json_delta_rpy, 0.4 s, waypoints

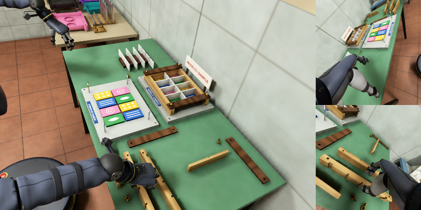R 411 -587 78, 0 1 -100, 98 -18 0, 36, tips 15 21 125, 24 72 125, 7 72 125, -10 40 67, -21 39 60. L 460 270 173, 1 0 -100, -57 82 -1, 96, tips 15 9 124, 24 -102 125, 6 -102 125, -10 -41 66, -21 -39 60. Base. Camera 181 -884 801, 48 55 -68, 80 -59 9

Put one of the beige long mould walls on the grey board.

{"right": {"position": {"x": -0.3, "y": -0.6, "z": -43.3}, "rotation": {"roll": -0.5, "pitch": 0.5, "yaw": 0.0}, "thumb": {"thumb_x": -0.1, "thumb_y": -0.1, "thumb_z": 0.0}, "index": {"index_x": 0.0, "index_y": 0.1, "index_z": 0.0}, "middle": {"middle_x": 0.0, "middle_y": 0.2, "middle_z": 0.1}, "ring": {"ring_x": -0.1, "ring_y": -0.7, "ring_z": -0.6}, "little": {"little_x": 0.4, "little_y": -0.6, "little_z": -0.5}}, "left": {"position": {"x": 0.0, "y": -0.1, "z": 0.0}, "thumb": {"thumb_x": 0.1, "thumb_y": 0.0, "thumb_z": 0.2}, "middle": {"middle_x": 0.0, "middle_y": -0.2, "middle_z": 0.0}, "ring": {"ring_x": 0.0, "ring_y": 0.0, "ring_z": 0.1}, "little": {"little_x": 0.3, "little_y": -0.1, "little_z": 0.1}}}
